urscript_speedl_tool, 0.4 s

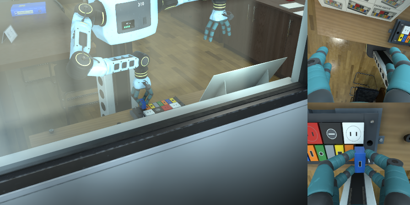R -80 877 1512, 0 100 0, -90 0 -43, 14, tips 19 -12 130, 19 17 131, -19 17 131, -19 -13 130. L 303 628 1722, 0 100 0, -81 0 -59, 112, tips 19 66 131, 19 -66 131, -19 -66 131, -19 66 131. Base. Camera 966, -1 51 86, 100 3 0

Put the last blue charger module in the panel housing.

speedl(in_tool([0.003, -0.006, 0.013, -0.12, -0.02, -0.02]), a=5) # right
rq_move(255) # right
set_thumb([0.000, 0.000, 0.000]) # right
set_index([0.000, 0.000, 0.000]) # right
set_middle([0.000, 0.000, 0.000]) # right
set_ring([0.000, 0.000, 0.000]) # right
speedl(in_tool([0.000, 0.001, 0.000, 0.00, 0.00, 0.00]), a=5) # left
rq_move(0) # left
set_thumb([0.000, 0.000, 0.000]) # left
set_index([0.000, 0.000, 0.000]) # left
set_middle([0.000, 0.000, 0.000]) # left
set_ring([0.000, 0.000, 0.000]) # left
set_base([0.000, 0.000, 0.000])
